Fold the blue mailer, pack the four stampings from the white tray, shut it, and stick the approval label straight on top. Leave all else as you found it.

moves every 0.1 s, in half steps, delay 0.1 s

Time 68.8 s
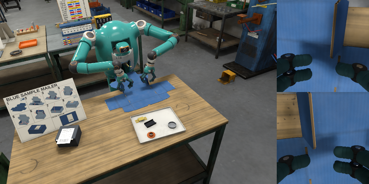C537 R463720553518598508589480540031t500474631i512523630m488522630e378661551 L506720573481598492589520540032t500526630i512477631m488478631e565655634

R491512388 L588512434501500497500
R490514390498500501500e523490493 L590514433500500496500t500499500
R488516391496502501500 L588516434
R490518395497502503500 L583518438e475500469
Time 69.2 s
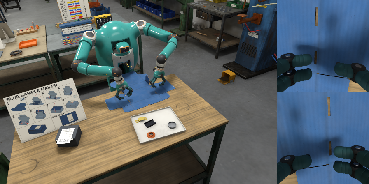C537 R461722528514599507590484541030t500476630i512523630m488522630e383659550 L526722558486599494590516540030t500524630i512477631m488478631e562654630

R493528419 L563526452
R498538449 L539538468499500496500
R500542477 L518544485
R502534493 L504534494
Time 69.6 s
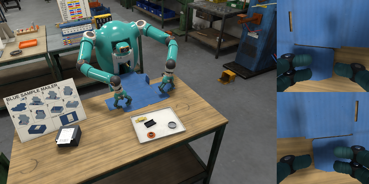C537 R460728511513599507591486540030t500476630i512523630m488522630e392660549 L540728547487599495590514540029t500524630i512477631m488478631e556656623

R501520502 L500518500
R501506502498500501500 L498506501
hold
hold
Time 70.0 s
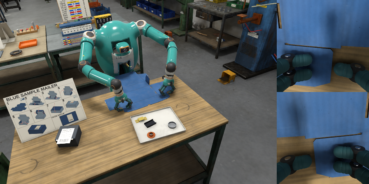C537 R460732510512599506591486540029t500476629i512523630m488522630e393662550 L540733546487599494591514540029t500524630i512477631m488478631e555659622

L500506500
L500508500
L500508500
hold
hold
